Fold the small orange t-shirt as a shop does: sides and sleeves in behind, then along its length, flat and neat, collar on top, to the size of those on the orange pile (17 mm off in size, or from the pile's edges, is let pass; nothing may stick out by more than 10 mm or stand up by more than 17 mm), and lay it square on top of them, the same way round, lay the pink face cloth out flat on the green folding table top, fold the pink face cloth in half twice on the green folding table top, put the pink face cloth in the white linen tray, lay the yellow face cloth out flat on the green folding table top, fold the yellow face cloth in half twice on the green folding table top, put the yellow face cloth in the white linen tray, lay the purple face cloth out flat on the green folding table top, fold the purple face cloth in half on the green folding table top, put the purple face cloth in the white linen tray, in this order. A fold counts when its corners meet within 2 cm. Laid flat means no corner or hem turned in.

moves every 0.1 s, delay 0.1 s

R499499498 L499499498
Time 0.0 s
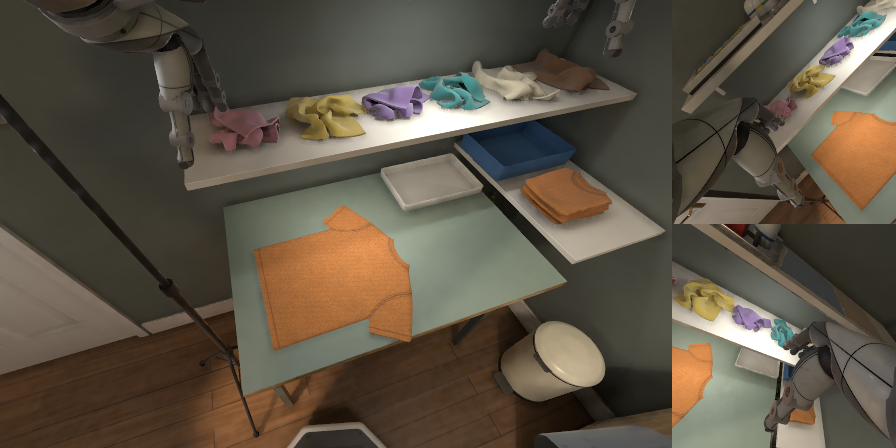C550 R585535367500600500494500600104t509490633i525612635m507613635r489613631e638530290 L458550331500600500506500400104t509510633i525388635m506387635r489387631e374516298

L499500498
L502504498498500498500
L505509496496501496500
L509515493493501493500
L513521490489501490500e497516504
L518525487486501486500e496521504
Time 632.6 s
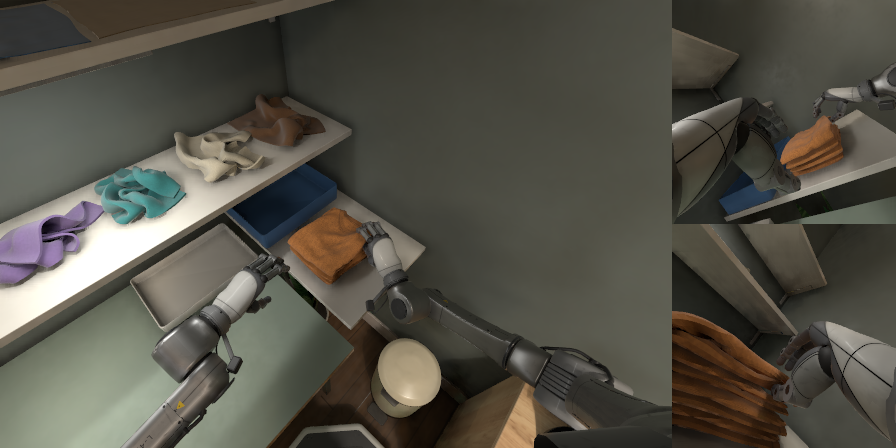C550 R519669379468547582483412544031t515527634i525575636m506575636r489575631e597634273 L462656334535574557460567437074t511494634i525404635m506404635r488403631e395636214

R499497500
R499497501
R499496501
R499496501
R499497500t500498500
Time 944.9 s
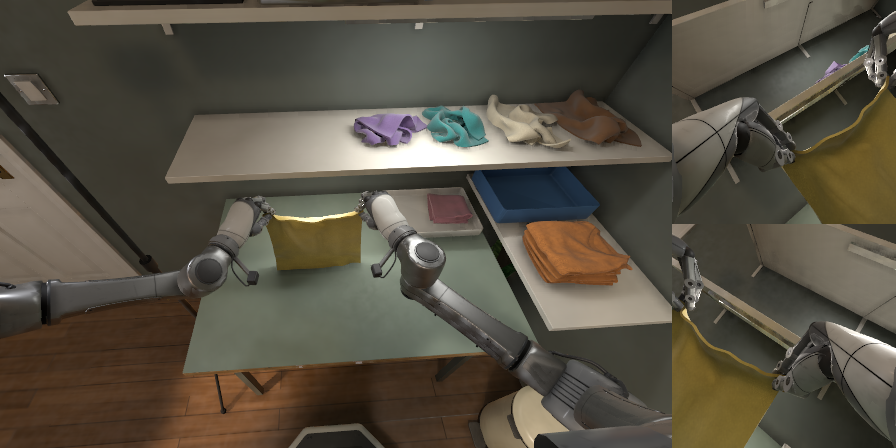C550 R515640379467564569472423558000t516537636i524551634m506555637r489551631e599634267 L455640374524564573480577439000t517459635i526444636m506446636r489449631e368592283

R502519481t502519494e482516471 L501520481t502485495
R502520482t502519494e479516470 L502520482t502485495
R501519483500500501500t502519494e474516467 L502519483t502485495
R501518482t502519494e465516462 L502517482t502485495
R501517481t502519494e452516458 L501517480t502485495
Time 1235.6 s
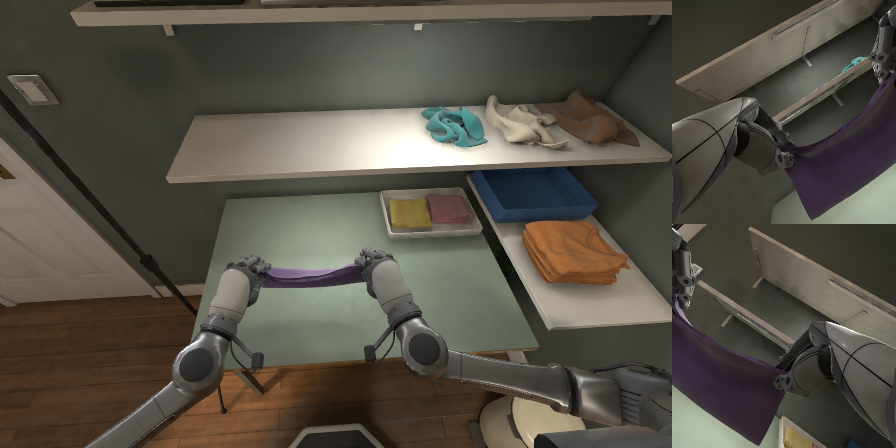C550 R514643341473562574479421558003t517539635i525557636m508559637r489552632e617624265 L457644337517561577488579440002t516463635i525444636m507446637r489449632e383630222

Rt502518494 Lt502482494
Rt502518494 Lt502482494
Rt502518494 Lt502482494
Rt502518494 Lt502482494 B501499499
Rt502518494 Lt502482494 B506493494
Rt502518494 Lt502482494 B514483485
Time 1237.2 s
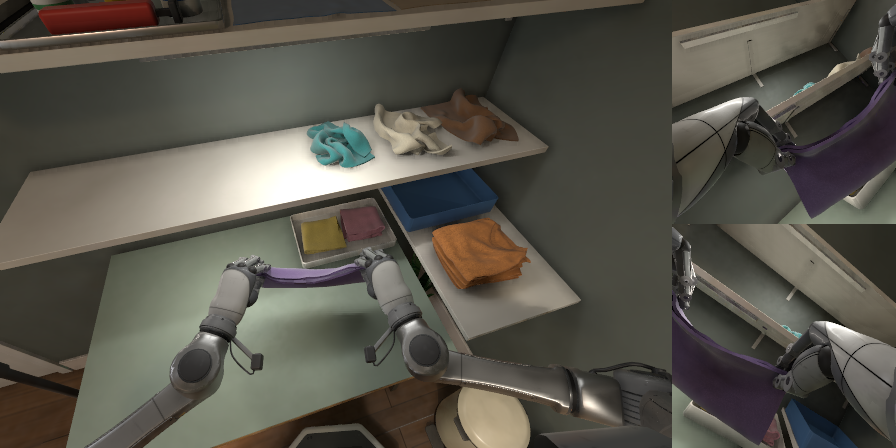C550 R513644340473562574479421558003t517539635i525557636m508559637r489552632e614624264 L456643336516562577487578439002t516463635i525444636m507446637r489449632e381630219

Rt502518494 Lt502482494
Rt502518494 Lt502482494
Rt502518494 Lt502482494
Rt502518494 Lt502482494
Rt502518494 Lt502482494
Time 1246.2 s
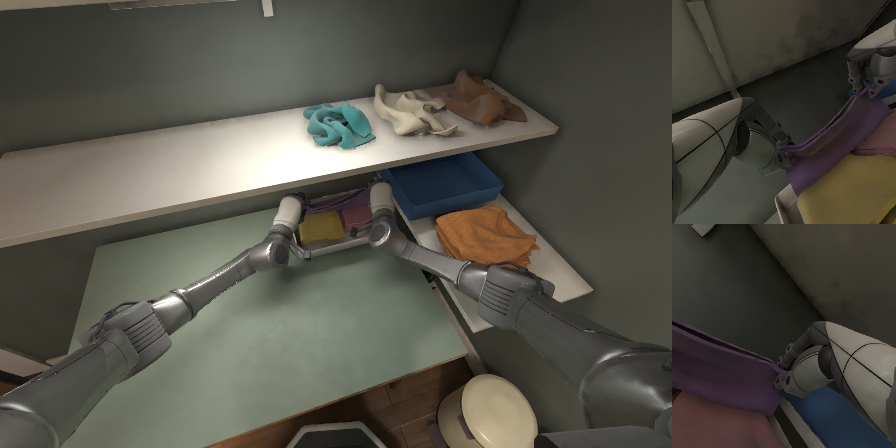C550 R529665424501561579501421561003t517539635i525557636m508559637r489552632e577619306 L475665408519561577485579441002t516463635i525444636m507446637r489449632e412624290

R505511482498500500500t502518494 L506511482498500501500t502482494
R505510482498500500500t502518494 L505511482498500501500t502482494
R505508485498500500500t502518494 L504508484498500500500t502482494
R504507487497500500500t502518494 L504506487498500500500t502482494
R503504490t502518494 L503504490498500500500t502482494
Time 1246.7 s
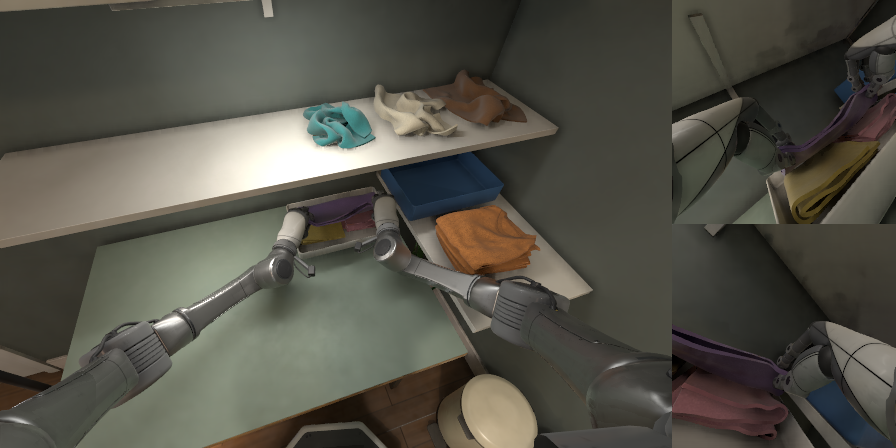C550 R532672415501564577501423564003t517539635i525557636m508559637r489552632e582622300 L477672399518564575485577438002t516463635i525444636m507446637r489449632e413630283

R502502493t502518494 L502502493t502482494
Rt502518494 L501500496t502482494
Rt502518494 Lt502482495
Rt502518494 Lt502482495
Rt502518494 Lt502482494
Rt502518494 Lt502482494
Rt502518494 Lt502482494
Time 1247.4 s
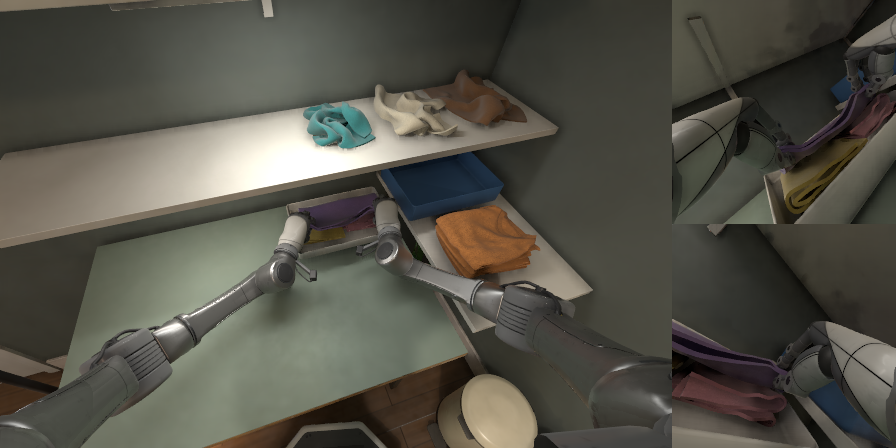C550 R533673413501565576501424565003t517539635i525557636m508559637r489552632e584623298 L479673396518565574485576436002t516463635i525444636m507446637r489449632e413631280

R500498498t502518494 Lt502482494
Rt502518494 Lt502482494
Rt502518494 L499498498t502482494
Rt502518494 Lt502482494
Rt502518494 Lt502482494
Rt502518494 Lt502482494
Rt502518494 Lt502482494
Rt502518494 Lt502482494
Rt502518494 Lt502482494
Rt502518495 Lt502483495m499506497r500499500
R499498499t501510497i500498499m499498498r500507500 L501498500t501490496i499503498m499499498r500493501
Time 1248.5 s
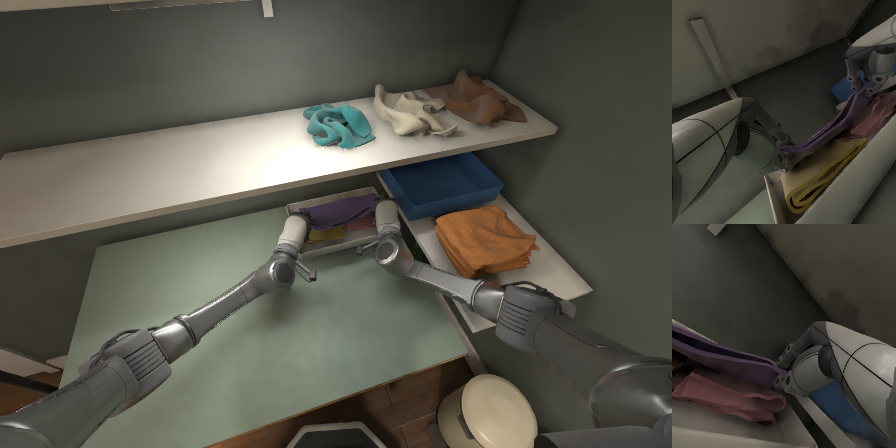C550 R533673412501565576501424565003t517539635i525557636m508559637r489552632e584623298 L478673396518565574485576436002t516463635i525444636m507446637r489449632e413631280

R499497500t499497499i500510500m499509499r500514500 Lt499502499i500490500m499488499r500481502
R500497499t498488499i500516499m499514499r500518500 L500497499t498510499i500483500m500481499r500480500
R500497497t498486499i500516499m499514499r500517500 L499496497t498512500i500483499m500482499r500487499
R500497493i500510499m500508499 L498497493m500490500r500492498
R500497490t499497500i500503500 L497498490t500503500i500497500
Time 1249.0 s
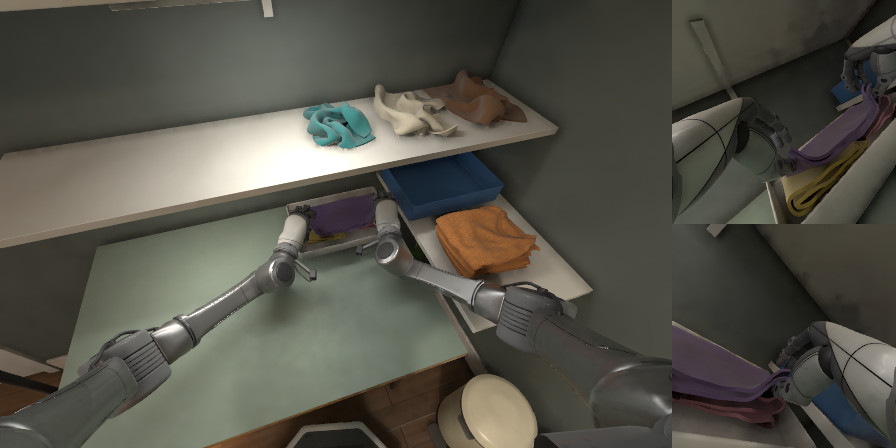C550 R533672412501565576501424565027t515529634i525572635m507573636r489570632e585624298 L478672396518565574485576436026t515471634i525428636m507428635r488429632e413631280

R500498487 L497498487r500497500
R500499485 L497498485
R499498484m500499500 L496499484
R499497483 L496497484
R500495483 L496495484
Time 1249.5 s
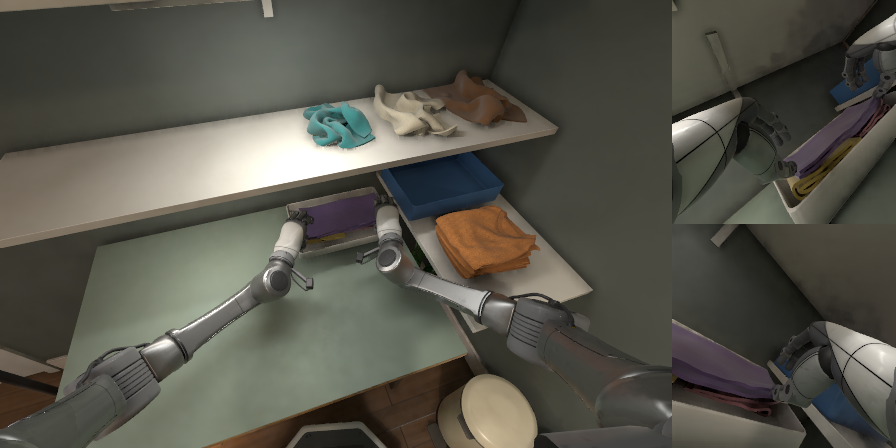C550 R533672405501565576501424565033t515526634i525575635m507575635r489575632e589626293 L476672388518566573485576436032t515474634i525425636m507425635r488424631e409634273

R500492484 L497491485
R500488487e509499495 L497488487
R499486490500500500500e508498498 L498487490
R500491494 L499491495
hold
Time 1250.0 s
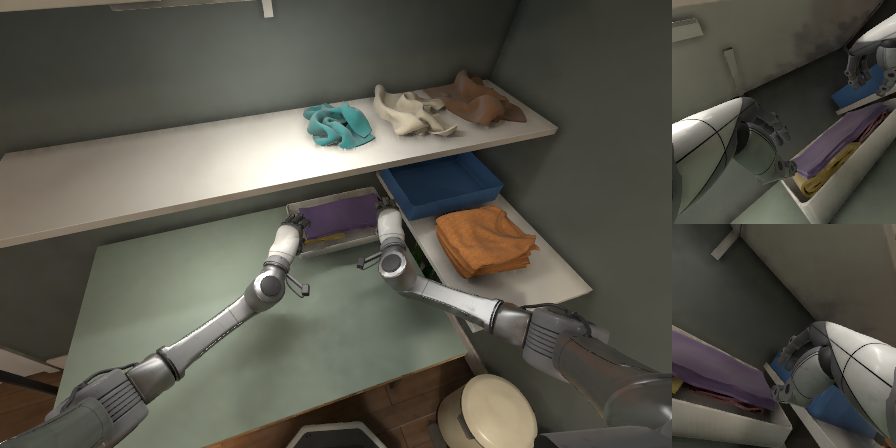C550 R532667398501566575501425566032t515526634i525575635m507575635r489575632e594626289 L475667382518566573485576436032t515474634i525425636m507425635r488424631e406636265

L500498499
hold
hold
R499492492t500498500i500502500m500502500r500502500 L499492491t500501500i500498500m500499500r500499500
R499486483t499495499i500505500m500506500r500505500 L497486482t499505500i500495500m500495500r500495500
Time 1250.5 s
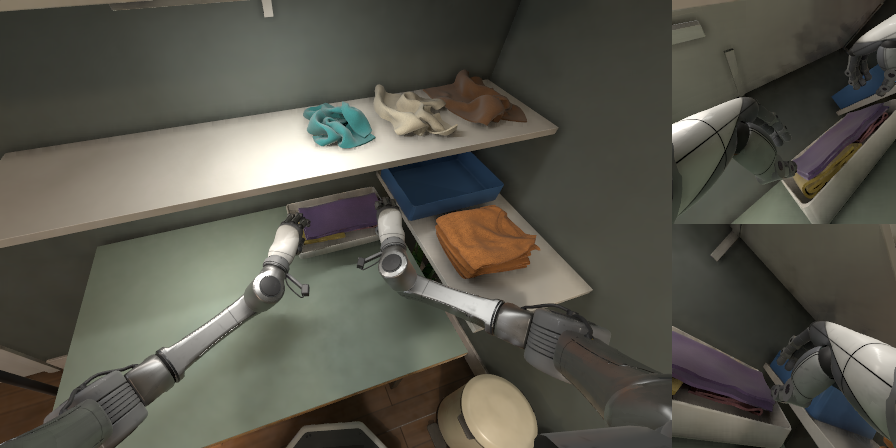C550 R533666398501566575501425566032t515526634i525575635m507575635r489575632e595626288 L475666381518565573485576436032t515474634i525425636m507425635r488424631e406636264

R499480474t499492499i500508500m500509500r500508500 L495481473500498500500t499508500i500492500m500492500r500492500
R499477468t498490500i500510500m500510500r500510500 L493477467t498510500i500490500m500490500r500490500
R498477466499500500500t498489500i500511500m500510500r500511500e515501484 L493477463499497500500t498511500i500489500m500490500r500489500
R497479465t498489500i500511500m500511500r500511500e514500485 L492478462499496501500t498511500i500489500m500489500r500489500
R497480465499500500500t498489500i500511500m500511500r500511500e511501484 L492480463499496501500t498511500i500489500m500489500r500489500
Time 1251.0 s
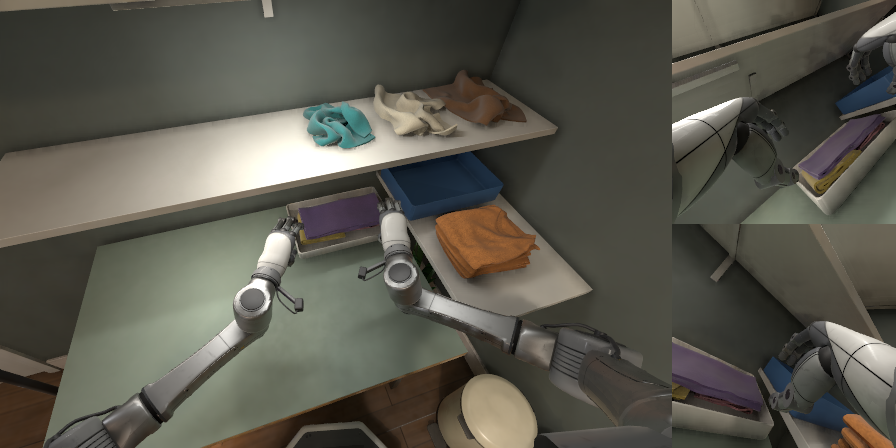C550 R532655383501567575501425567059t512513634i525589635m507589635r488589632e602627281 L472655365515567573487575435059t512487634i525411636m507412635r488411632e403640249

R498480464498500500500t498489500i500510500m500511500r500511500e510502483 L493481462499496500500t498511500i500490500m500489500r500490500e489498474
R497481463t498489500i500510500m500511500r500511500e509502483 L493482461498496500500t498511500i500490500m500489500r500490500
R497483462499501500500t498490500i500510500m500511500r500510499e507503483 L493483460498496501500t498510499i500490499m500489499r500490500
R498485462498501500500t498490499i500511499m500510500r500510499e506503482 L492485460499496501500t498510499i500490499m500490500r500490500
R498488463498500500500t499493499i500505500m500508500r500508500e505503482 L493487461499497500500t499508499i500494500m500492500r500491500
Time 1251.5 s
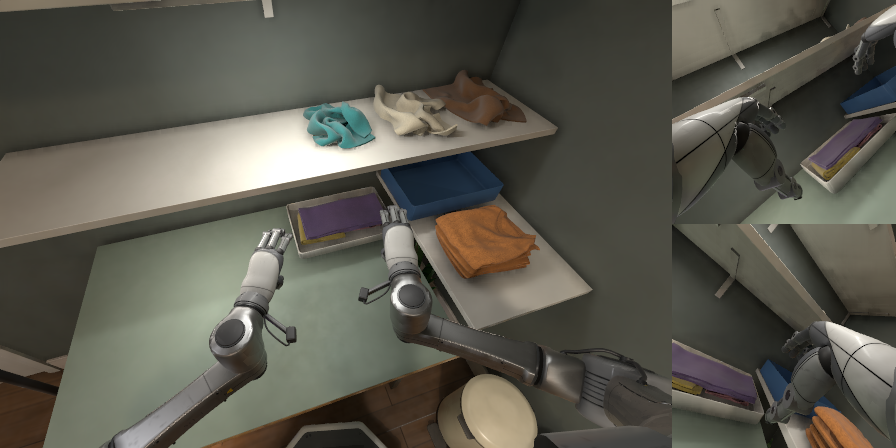C550 R531646365501569573501427569092t510497634i525605636m507605635r488605632e608628271 L468646347510569572490572432090t510502634i525396636m507395635r488395632e397639233

R498491471i500504499e504503486 L495491469498498500500i500495499
R499494481499500500500 L496495480498498500500i500498500
R500498491 L498498491
hold
hold
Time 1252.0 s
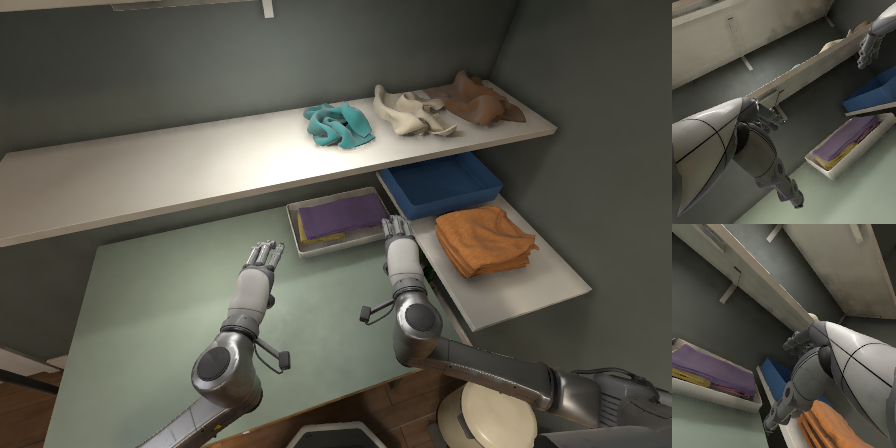C550 R530642352501571571501429571104t509490633i525612634m507613635r488613632e610629264 L465642333508571570493571429104t509510633i525387635m507387635r488386632e395638222

hold
hold
hold
hold
hold
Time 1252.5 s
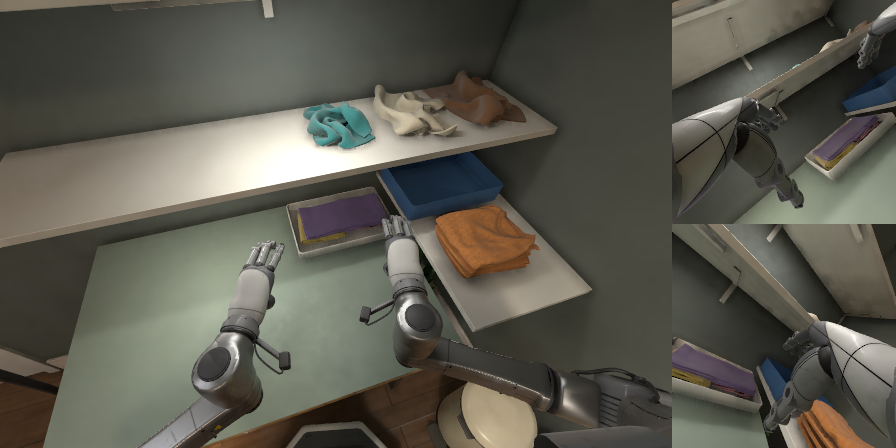C550 R530642352501571571501429571104t509490633i525613634m507613635r488613632e610629264 L465642333507571570493571429104t509510633i525387635m507387635r488386632e395638222

hold
hold
hold
hold
hold
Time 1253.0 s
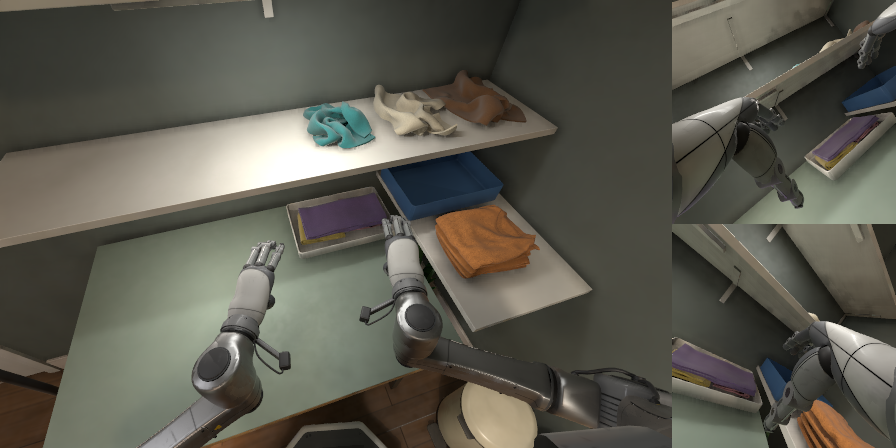C550 R530642352501571571501429571104t509490633i525613634m507613635r488613632e610629264 L465642333507571570493571429104t509510633i525387635m507387635r488386632e395638222

done
